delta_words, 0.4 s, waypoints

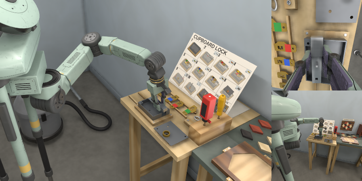R 118 860 1101, 14 99 9, -83 17 -54, 24. Base. Camera 932, 0 58 82, 100 0 0

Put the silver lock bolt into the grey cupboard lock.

R left 1 down 8 near 1 tipaway 1 close 11
